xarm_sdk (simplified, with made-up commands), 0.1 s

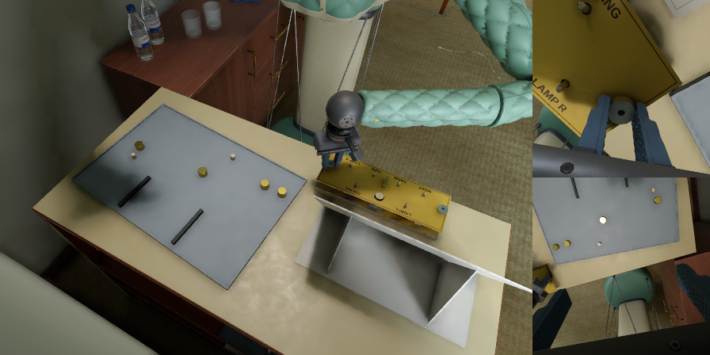R 736 -80 1365, 0 0 -100, 0 -100 0, 110. L 578 304 886, 0 0 -100, 68 -73 0, 24. Camera 1184 457 1660, -49 -30 -82, -53 85 1
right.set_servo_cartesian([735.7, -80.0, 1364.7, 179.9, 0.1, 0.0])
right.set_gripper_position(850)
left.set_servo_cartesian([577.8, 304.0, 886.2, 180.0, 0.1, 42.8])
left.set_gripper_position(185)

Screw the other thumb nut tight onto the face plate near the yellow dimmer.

right.set_servo_cartesian([736.0, -79.9, 1364.5, 179.8, 0.1, 0.0])
left.set_servo_cartesian([578.0, 304.2, 885.6, 180.0, 0.2, 17.3])
left.set_gripper_position(0)
